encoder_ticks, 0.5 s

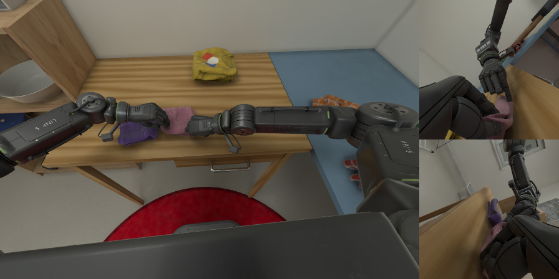R joints 69 43 -94 117 53 -22 -12, 449 19 793, 42 30 -86, -6 95 30, 0, tips 18 37 68, 15 41 105, 5 37 63, -9 33 55, -19 32 51. L joints 60 58 -76 100 -39 46 93, 467 109 827, 8 -53 -85, 5 85 -52, 6, tips 10 -25 104, 18 -43 106, 3 -43 108, -11 -40 103, -24 -40 92. Torso joints 603. Base. Head -6 57. Camera 122 -6 1264, 54 -5 -84, -10 -100 0
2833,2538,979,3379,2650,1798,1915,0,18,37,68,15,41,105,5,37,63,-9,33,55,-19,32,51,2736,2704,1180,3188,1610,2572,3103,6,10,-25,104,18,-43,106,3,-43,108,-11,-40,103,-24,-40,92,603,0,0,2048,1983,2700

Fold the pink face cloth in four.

2838,2545,970,3378,2661,1807,1905,0,18,37,68,15,38,104,5,37,63,-9,33,55,-19,32,50,2737,2704,1180,3188,1610,2572,3103,0,15,-52,94,15,-26,98,4,-31,101,-11,-38,102,-23,-41,92,603,0,0,2048,1983,2698
